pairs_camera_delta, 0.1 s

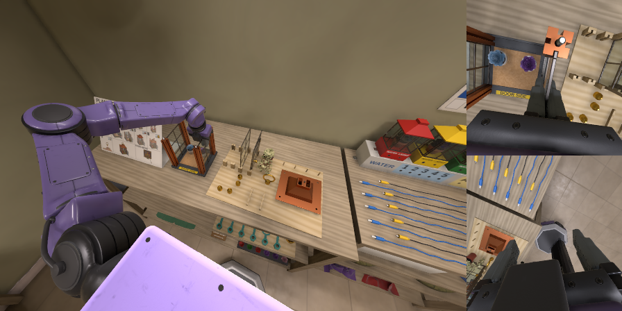R 612 126 277, 0 64 77, 32 72 -61, 94. L -135 -61 748, 6 47 88, 95 24 -20, 7. Base. Head 26 50. Camera 694, 0 -64 -77

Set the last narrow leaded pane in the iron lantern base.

R: position x=+0 y=+0 z=+0 | L: position x=+0 y=+0 z=+0 rotation rx=-0.1 ry=+0.0 rz=+0.1 grip=+27
